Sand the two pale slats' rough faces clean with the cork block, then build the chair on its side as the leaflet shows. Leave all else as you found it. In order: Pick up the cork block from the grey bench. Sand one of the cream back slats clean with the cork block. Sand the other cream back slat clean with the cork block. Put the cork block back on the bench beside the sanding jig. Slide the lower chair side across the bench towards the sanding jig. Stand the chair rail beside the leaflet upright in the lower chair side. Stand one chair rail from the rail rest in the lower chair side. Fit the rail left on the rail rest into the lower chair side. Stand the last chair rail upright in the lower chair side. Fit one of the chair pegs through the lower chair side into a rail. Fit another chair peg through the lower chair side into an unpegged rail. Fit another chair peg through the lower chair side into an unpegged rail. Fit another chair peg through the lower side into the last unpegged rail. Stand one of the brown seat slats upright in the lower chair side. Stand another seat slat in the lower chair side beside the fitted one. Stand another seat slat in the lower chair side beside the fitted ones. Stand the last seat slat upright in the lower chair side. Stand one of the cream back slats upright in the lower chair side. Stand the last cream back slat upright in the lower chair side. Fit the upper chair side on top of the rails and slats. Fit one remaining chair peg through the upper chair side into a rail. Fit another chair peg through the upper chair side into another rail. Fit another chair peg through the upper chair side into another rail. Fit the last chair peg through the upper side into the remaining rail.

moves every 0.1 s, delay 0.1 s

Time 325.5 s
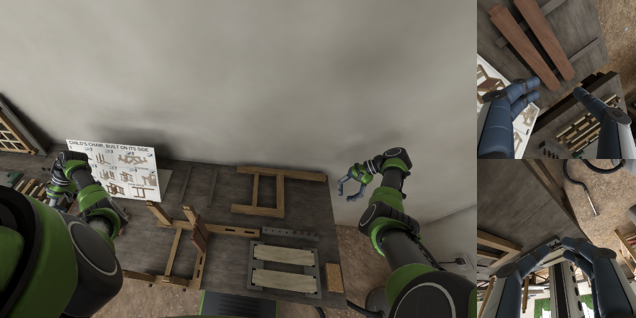C556 R618703342471585457577494436018t500482646i512517646m488517646e597633287 L326703330483597480432474431052t500535645i512466647m488466646e407638291 E508555

B517505500
B510503500
hold
hold
hold
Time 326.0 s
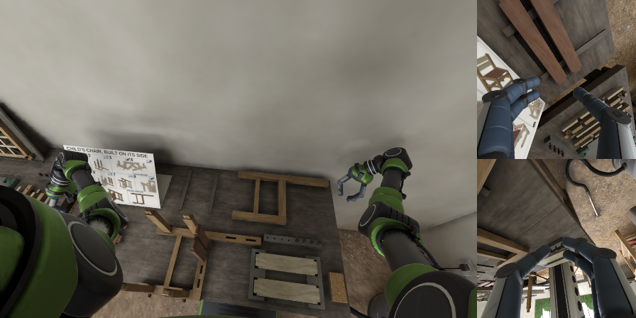C555 R618703342471585457577494436018t500482646i512517646m488517646e597633288 L326703330483597480432474431052t500535645i512466647m488466646e407638292 E508555

hold
hold
hold
hold
hold
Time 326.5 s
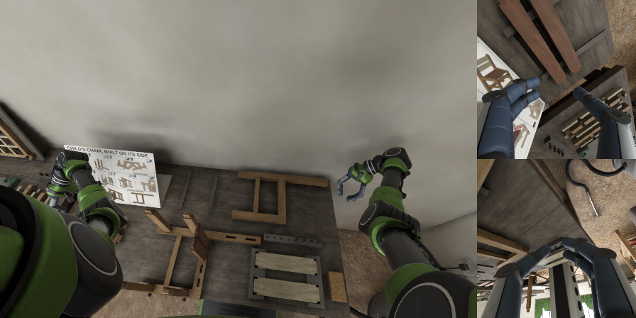C555 R618703343471585457577494436018t500482646i512517646m488517646e597632288 L326703330483597480432474431052t500535645i512466647m488466646e407638292 E508555

hold
L509507488503493499500
L516516479506485498500
L523523471508479497500
L524523470508478497500
